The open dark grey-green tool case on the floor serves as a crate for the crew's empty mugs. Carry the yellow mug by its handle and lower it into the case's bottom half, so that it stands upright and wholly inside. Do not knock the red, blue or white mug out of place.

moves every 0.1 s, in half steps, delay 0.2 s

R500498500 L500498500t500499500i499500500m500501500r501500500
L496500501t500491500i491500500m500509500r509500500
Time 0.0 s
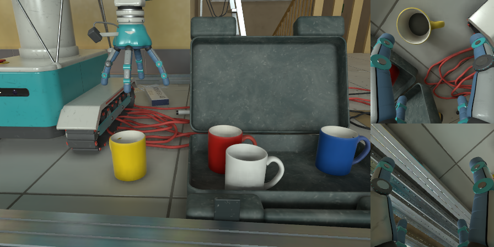C521 R388512363500600500600500495126t500427623i572500623m500572623r428500623e321443387 L468536414499600500400499506126t500573623i573500623m500427623r427500623e475472486

L490504499498498499500t500488500i488500500m500512500r512500500
L484510497t500489500i489500500m500511500r511500500
L480514497499498497500t500492500i489500500m500511500r511500500
L473518497499496497500t500494500i489500500m500511500r511500500
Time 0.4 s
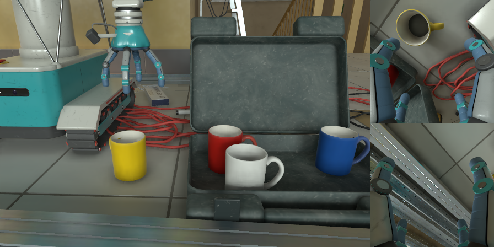C521 R388512363500600500600500495126t500427623i572500623m500572623r428500623e321443387 L466537414499600499400499505112t500563623i563500624m500437624r437500624e474472486

L468522495497494497500t500495500i489500500m500511500r511500500
L466528494497494497500t500495500i489500500m500511500r511500500
L466534494497494497500t500494500i489500500m500511500r511500500
L468536495497494497500t500492500i489500500m500511500r511500500
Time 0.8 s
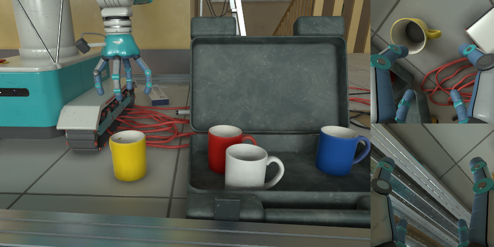C521 R388512363500600500600500495126t500427623i572500623m500572623r428500623e321443387 L460542413501600498400502502092t500555624i551500623m500449623r449500623e470474485

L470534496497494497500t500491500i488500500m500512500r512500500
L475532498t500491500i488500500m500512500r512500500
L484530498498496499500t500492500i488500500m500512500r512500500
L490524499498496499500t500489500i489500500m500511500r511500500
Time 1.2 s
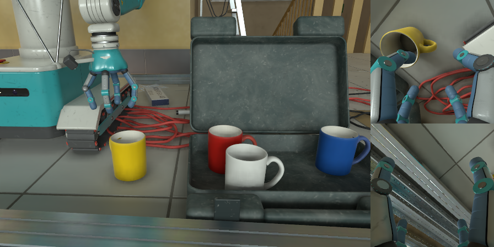C521 R388512363500600500600500495126t500427623i572500623m500572623r428500623e321443387 L454549412504600496400504498073t500547624i540500624m500460624r460500624e463475483

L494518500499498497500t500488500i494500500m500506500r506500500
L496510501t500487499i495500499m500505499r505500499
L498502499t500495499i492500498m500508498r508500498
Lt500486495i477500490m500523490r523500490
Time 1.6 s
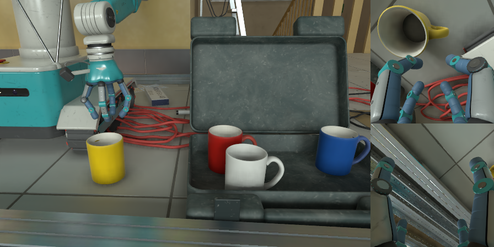C521 R388512363500600500600500495126t500427623i572500623m500572623r428500623e321443387 L451555412505600496400505496046t500533624i527500624m500473624r473500624e460476481

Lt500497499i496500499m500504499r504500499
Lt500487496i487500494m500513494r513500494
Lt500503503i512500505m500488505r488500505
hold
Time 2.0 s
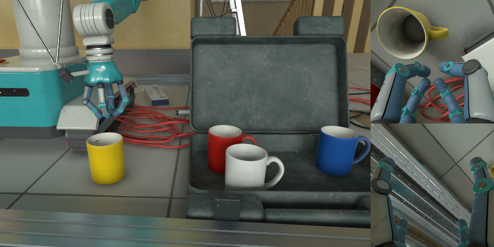C521 R388512363500600500600500495126t500427623i572500623m500572623r428500623e321443387 L451556411505600496400505496023t500523621i514500619m500486619r486500619e460476481

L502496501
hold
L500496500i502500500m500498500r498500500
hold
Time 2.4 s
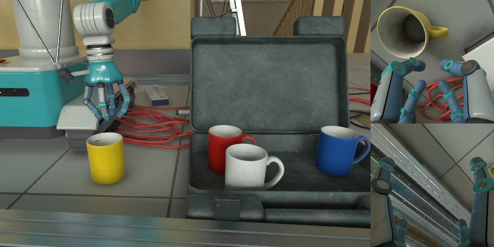C521 R388512363500600500600500495126t500427623i572500623m500572623r428500623e321443387 L451555412505600496400505496033t500524623i523500623m500477623r477500623e460476481

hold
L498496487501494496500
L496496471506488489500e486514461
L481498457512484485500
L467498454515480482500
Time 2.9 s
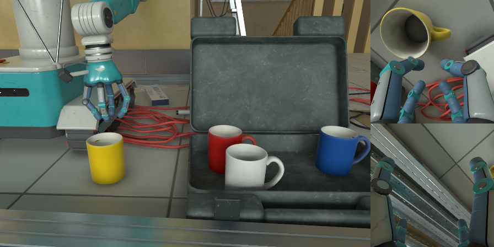C521 R388512363500600500600500495126t500427623i572500623m500572623r428500623e321443387 L451555411506600496400506494036t500525624i524500623m500476623r476500623e459477480

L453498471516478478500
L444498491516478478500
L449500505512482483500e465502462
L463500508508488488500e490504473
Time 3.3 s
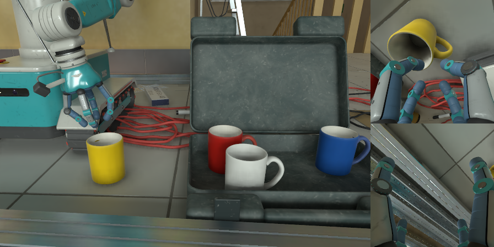C521 R388512363500600500600500495126t500427623i572500623m500572623r428500623e321443387 L445555403519598508404520482036t500525624i524500623m500476623r476500623e450480466

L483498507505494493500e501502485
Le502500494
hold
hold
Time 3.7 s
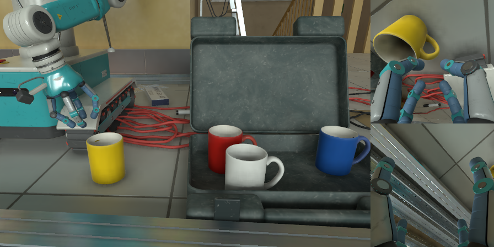C521 R388512363500600500600500495126t500427623i572500623m500572623r428500623e321443387 L437556404527595517408531475036t500525624i524500623m500476623r476500623e445481460

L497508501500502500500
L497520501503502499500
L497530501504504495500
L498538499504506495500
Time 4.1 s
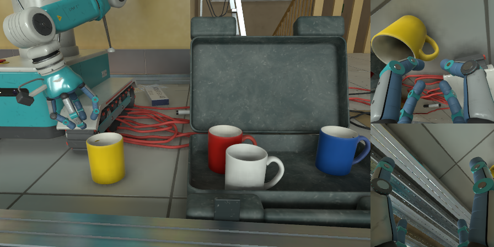C521 R388512363500600500600500495126t500427623i572500623m500572623r428500623e321443387 L437557405528594518408532476036t500525624i524500623m500476623r476500623e446481460

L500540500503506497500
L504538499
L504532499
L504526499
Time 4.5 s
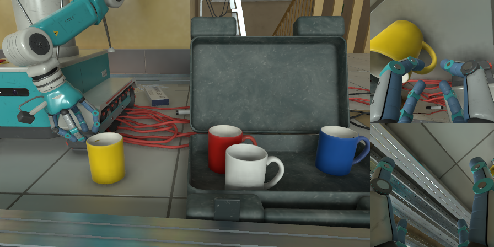C521 R388512363500600500600500495126t500427623i572500623m500572623r428500623e321443387 L437564405531593519409535480036t500525624i524500623m500476623r476500623e445481454

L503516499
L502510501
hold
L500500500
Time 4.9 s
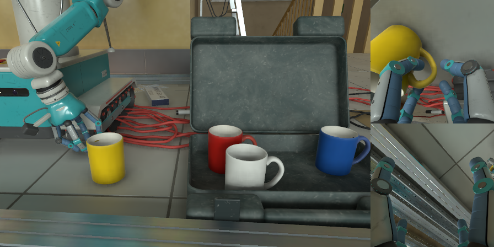C521 R388512363500600500600500495126t500427623i572500623m500572623r428500623e321443387 L437571405531593519409535480036t500525624i524500623m500475623r476500623e445481450

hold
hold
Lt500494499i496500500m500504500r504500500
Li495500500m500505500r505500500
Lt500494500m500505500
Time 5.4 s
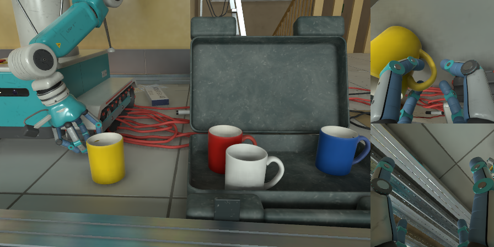C521 R388512363500600500600500495126t500427623i572500623m500572623r428500623e321443387 L437572405531593519408535480036t500525624i524500623m500475623r476500623e445481450

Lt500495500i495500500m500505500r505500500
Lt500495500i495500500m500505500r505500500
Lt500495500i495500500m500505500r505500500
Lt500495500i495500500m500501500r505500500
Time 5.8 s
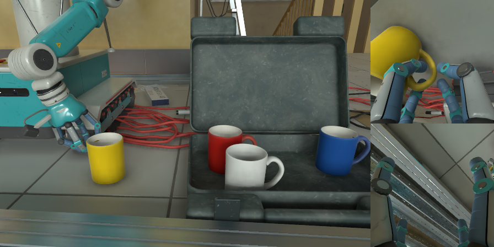C521 R388512363500600500600500495126t500427623i572500623m500572623r428500623e321443387 L437572405531593519408535480023t500517623i519500623m500481623r481500623e445481450

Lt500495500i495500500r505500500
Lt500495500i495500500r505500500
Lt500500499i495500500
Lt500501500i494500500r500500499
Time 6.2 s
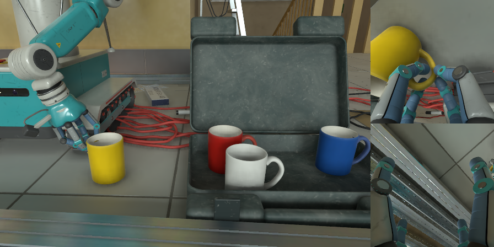C521 R388512363500600500600500495126t500427623i572500623m500572623r428500623e321443387 L437572405531593519408535480016t500512623i514500623m500482624r486500623e445481450

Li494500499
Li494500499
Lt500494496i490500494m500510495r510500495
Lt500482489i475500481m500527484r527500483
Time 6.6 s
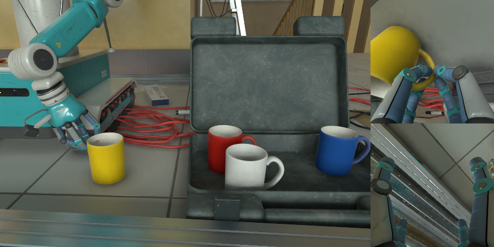C521 R388512363500600500600500495126t500427623i572500623m500572623r428500623e321443387 L437572405531593519408535480017t500512623i509500624m500482624r487500623e445481450

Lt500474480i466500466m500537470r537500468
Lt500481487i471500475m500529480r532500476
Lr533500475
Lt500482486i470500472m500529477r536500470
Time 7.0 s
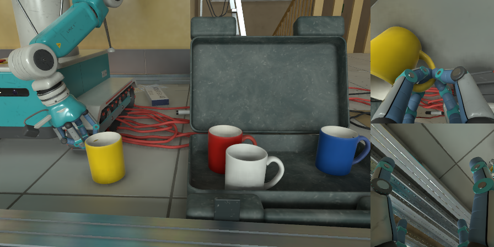C521 R388512363500600500600500495126t500427623i572500623m500572623r428500623e321443387 L437572405531593519408535480006t500507621i505500622m500487621r488500622e445481450

Lt500478483i467500468m500531474r539500466
Lt500476480i466500463m500533470r540500461
R499496502 Li466500464r540500463
hold
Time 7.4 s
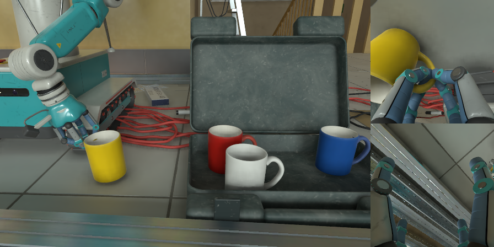C521 R388512363500600500600500495126t500427623i572500623m500572623r428500623e321443387 L437572405531593520408535480004t500507620i504500621m500489621r488500622e445481450

L500494500
Lr540501462
Li466501464m499533471r540501462
Li466501464m499533471r540501462
Li466501464m499533471r540501462
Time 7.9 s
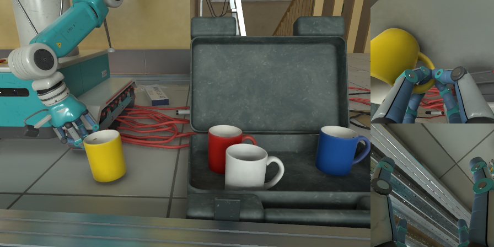C521 R388512363500600500600500495126t500427623i572500623m500572623r428500623e321443387 L438572404531593520408534480004t500506620i504500621m500489621r488500622e445481450

Li466501465m499533471r540501462
L498490499i466501465m499533471r540501462
L499484497i466501465m499533471r540501462
L499474496i466501465m499533471r540501461
L500464494i466502465m499533471r540501461
L501452490i466502465m499533471r540502461
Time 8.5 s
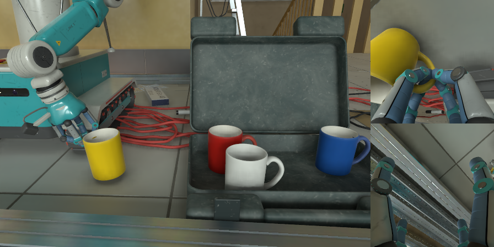C521 R388512363500600500600500495126t500427623i572500623m500572623r428500623e321443387 L437570404531593520408534480004t500506620i504500621m500489621r488500622e445481450

L505444487i466502465m499532471r540502461
L505442485i466502465m499533471r540502461e508502507
L507446486501500498500i466502465m499532471r540502461
L509454486i466502465m498532471r540502460
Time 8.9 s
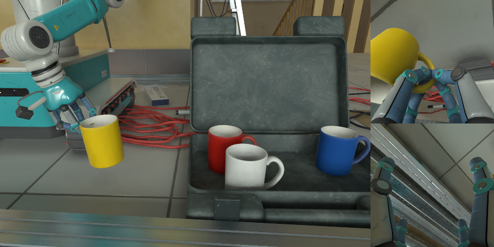C521 R388512363500600500600500495126t500427623i572500623m500572623r428500623e321443387 L438560402530593519408534480004t500506620i504500621m500489621r488500622e445481454

L506464489i466502465m498532471r540502460
L505476493i467502465m498532471r540502460
Li467502465m498532471r540502460
Li467502465m498532471r540502460
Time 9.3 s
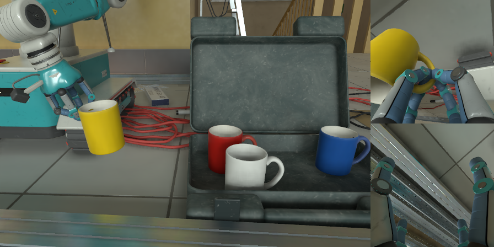C521 R388512363500600500600500495126t500427623i572500623m500572623r428500623e321443387 L439552399531593520408535480004t500506620i504500621m500489621r488500622e447481454

Li467503466m498532472r540502460
Li467503466m498532472r540502460
Li467503466m498532472r540502460
Li467503466m498532472r540502460
L500498500i467503466m498532472r540502459
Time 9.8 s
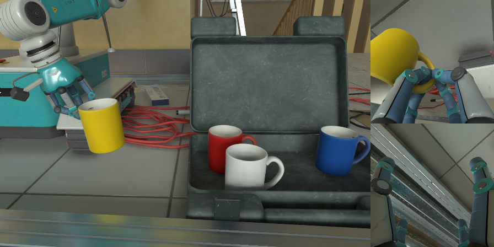C521 R388512363500600500600500495126t500427623i572500623m500572623r428500623e321443387 L440551399531593520408535480004t500506620i504500621m500489621r488500622e447481454

Li467503466m498532472r541502459
Li467503466m498532472r541502459
Li467503467m498532473r541502459
Li467503467m498531473r541502459
L502494501i467503467m497531473r541503459
L518482504498506499500i467503467m497531473r541503459
L537470509498514499500i467503467m497531473r541503459
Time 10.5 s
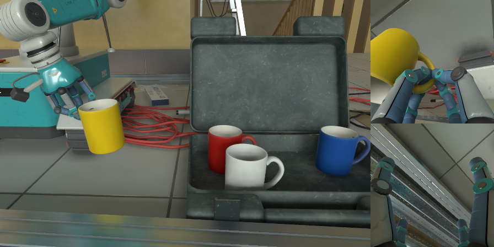C521 R388512363500600500600500495126t500427623i572500623m500572623r428500623e321443387 L440552399531593520408535480004t500506620i504500621m500489621r488500622e447481454

L561458513498520499500i467503467m497531473r541503458
L577452517500526500500i467503467m497531473r541503458
L591454518500530500500i467503467m497531474r541503458e578496545
L598460518499530502500i467503467m497531474r541503458e585490543
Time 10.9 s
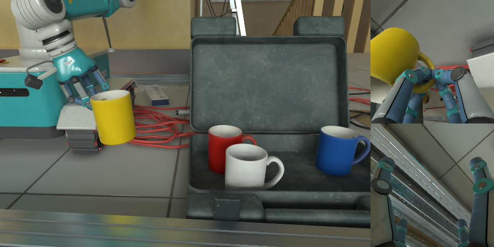C521 R388512363500600500600500495126t500427623i572500623m500572623r428500623e321443387 L450545401532593516406534490004t500506620i504500621m500489621r488500622e452481459

L602468517499530502500i467503467m497531474r541503458e583484540
L603476515500530500500i467503468m497531474r541503458e582478538
L605486514500530500500i467503468m497530474r541503458e583472536
L607492515499528502500t500475479i467504468m497531474r541503458e582466533
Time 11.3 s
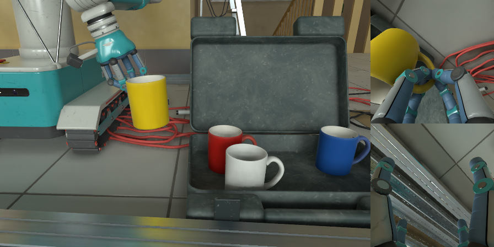C521 R388512363500600500600500495126t500427623i572500623m500572623r428500623e321443387 L471538404533594508406532512004t500506620i504500621m500489621r488500622e469479468

L608494513499528502500t500477480i467503468m497530475r541503458
L607494510497530501500t500475478i467504468m497531474r541503458
L607494510498530499500i468504468m497531475r541503458
L607496510500528500500i468504468m497531474r541503457
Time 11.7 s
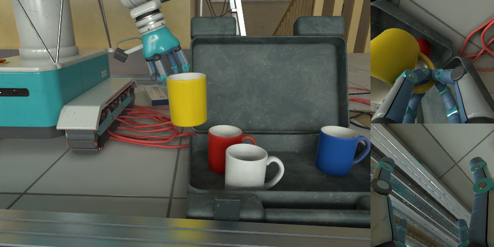C521 R388512363500600500600500495126t500427623i572500623m500572623r428500623e321443387 L494537406533594501411531532004t500506620i504500621m500489621r488500622e487472475

L607496510501528503500t500476479i468504468m497531474r541503457
L607494508499530502500i468504469m496531475r541503458
L606494506499530502500i468504469m496530475r541503458e563446501
L606496506499528502500i468504469m496530475r541503458e562446492
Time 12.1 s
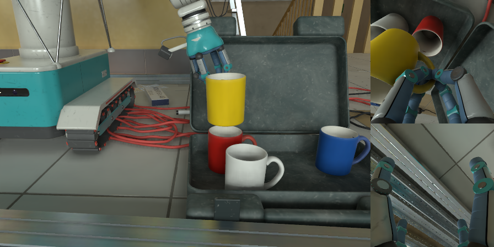C521 R388512363500600500600500495126t500427623i572500623m500572623r428500623e321443387 L515537407532595495418530549004t500506620i504500621m500489621r488500622e502463479

L609498505499528502500t500475478i468504469m496530475r541503457e554452485
L607502504502528501500i468504469m496530475r541503457
L601516502501528503500i468504469m496530475r541503457
L595534502499526502500t500476479i468504469m496530475r541503457
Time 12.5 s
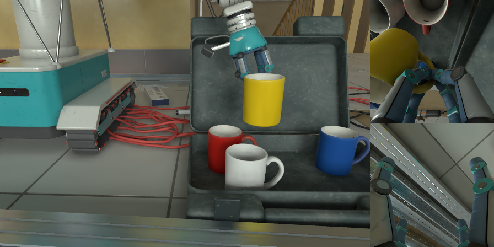C521 R388512363500600500600500495126t500427623i572500623m500572623r428500623e321443387 L538538408529595489430529565004t500506620i504500621m500488621r488500622e515452477

L573554503498518499500i468504469m496530475r541503457
L549568500498512499500t500475478i468505470m496530476r541503457
L523574502i468505470m496530476r541503457
L510568501i468505470m496530476r541503457
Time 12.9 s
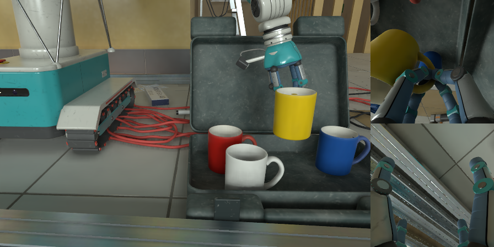C521 R388512363500600500600500495126t500427623i572500623m500572623r428500623e321443387 L559547408526595484443528577004t500506620i504500621m500489621r488500622e520449468

L501558503500500500500i468505470m496530476r541503457
L500548500i468505470m496530476r541504457
L500538500i469505470m496530476r541504457
L500530500i469505471m496530477r541504457
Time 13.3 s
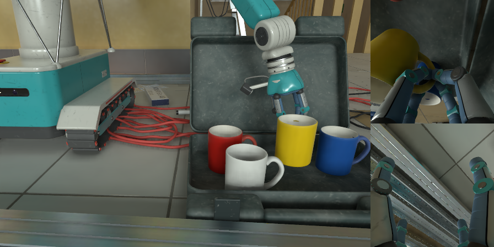C521 R388512363500600500600500495126t500427623i572500623m500572623r428500623e321443387 L561561408525595484444528578004t500506620i504500621m500488621r488500622e514458456

L500522500i469505471m496530477r541504457
L500516500i469505471m496530477r541504457
L500510500t500475477i469505471m496530476r541504457
L500506500i469505471m496529477r541504457
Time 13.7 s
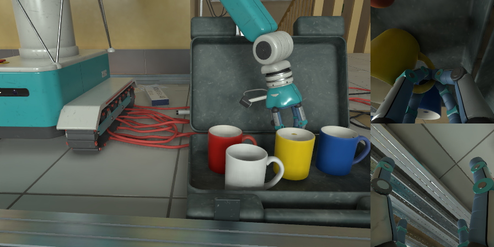C521 R388512363500600500600500495126t500427623i572500623m500572623r428500623e321443387 L561569408526595484445528578004t500506620i504500621m500488622r488500622e509463446

Lt500475478i469505471m496529477r541504457
L500498500497500501500i469505471m496529477r541504457
Lt500476479i465500463m496530476r541505458
Lm496530476r541505458
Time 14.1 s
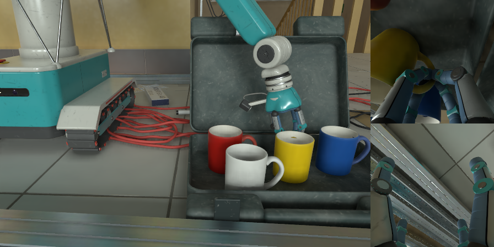C521 R388512363500600500600500495126t500427623i572500623m500572623r428500623e321443387 L561571408526595484444528578004t500506620i504500621m500489622r488500622e507464440

L499498502500500500500t500481485i471500474m498524483r535502469
Lt500493496i489500493m498509496r514502493
L500498500t500501500i501500500m500499500r499500500
Lt500502500i502500500m500498500r498500500
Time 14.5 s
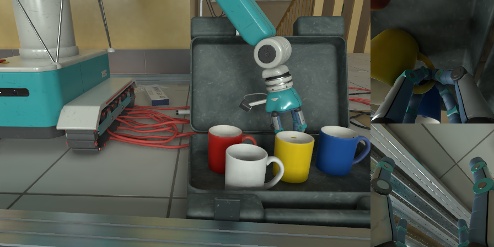C521 R388512363500600500600500495126t500427623i572500623m500572623r428500623e321443387 L561571408525595484444528578004t500506620i504500621m500489622r488500622e506465438

L498500499t500502499i503500499m500497499r498500499
Lt500503499i504500499m500497499r497500499
L501498503t500512502i516500501m500488500r489500500
Lt500513503i516500502m500486501r490500501
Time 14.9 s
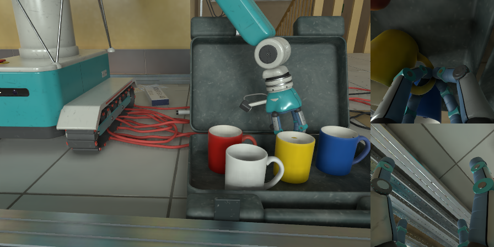C521 R388512363500600500600500495126t500427623i572500623m500572623r428500623e321443387 L561571408525595484444528578010t500509620i507500622m500485622r485500622e506465436

L499496502t500511503r493500501
L499496502i507500501m500497501
L503494503m500502500
L508484501t500502500m500503500
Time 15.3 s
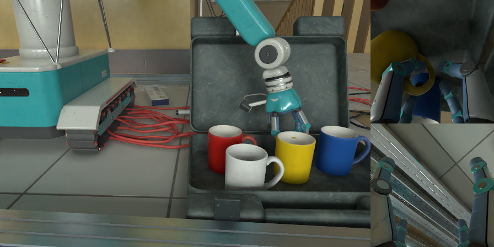C521 R388512363500600500600500495126t500427623i572500623m500572623r428500623e321443387 L561572408525595484444528578036t500522623i522500623m500472623r476500623e506465436

L502474505
L496458511
L493444514e546456591
L490422511e551440588
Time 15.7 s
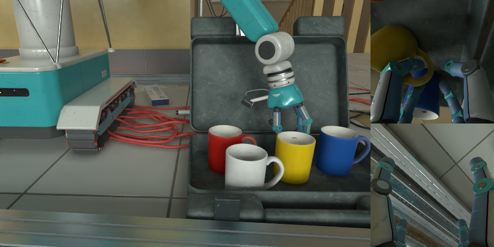C521 R388512363500600500600500495126t500427623i572500623m500572623r428500623e321443387 L562568409525595484444528578036t500525623i524500623m500475623r476500623e509463444

L483406507e546434584
L475400499
L469402491
L471420492500500500500
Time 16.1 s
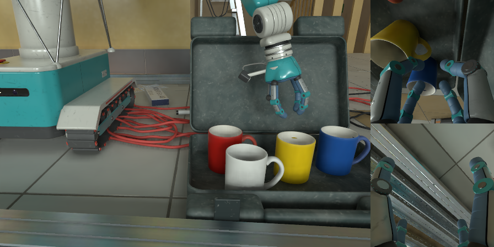C521 R388512363500600500600500495126t500427623i572500623m500572623r428500623e321443387 L560551412525595484444528578036t500525623i524500623m500475623r476500623e519451464

L477440494
L487466495
L495486496
hold
